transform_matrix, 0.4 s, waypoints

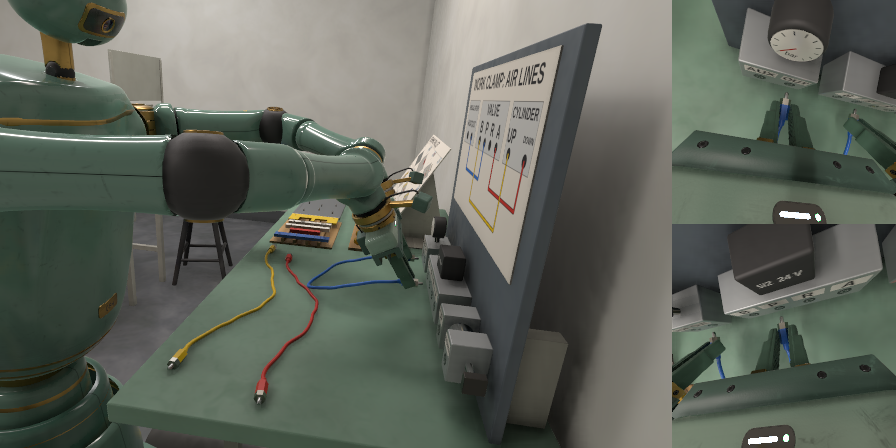R 693 13 70, 52 11 -85, -9 -98 -18, 14. L 707 137 69, 48 -22 -85, -13 -98 18, 14. Base. Camera 557 -655 368, 0 95 -30, 100 2 7
right matrix: 0.848 -0.086 0.522 0.693 -0.166 -0.980 0.107 0.013 0.503 -0.178 -0.846 0.070; gripper: 0.014
left matrix: 0.870 -0.126 0.477 0.707 -0.023 -0.976 -0.216 0.137 0.493 0.177 -0.852 0.069; gripper: 0.014
base: 0.000 0.000 0.000

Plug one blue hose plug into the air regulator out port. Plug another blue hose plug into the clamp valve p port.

right matrix: 0.847 -0.081 0.525 0.711 -0.163 -0.980 0.112 0.011 0.506 -0.180 -0.844 0.069; gripper: 0.000
left matrix: 0.869 -0.127 0.478 0.725 -0.025 -0.977 -0.214 0.133 0.494 0.174 -0.852 0.069; gripper: 0.000
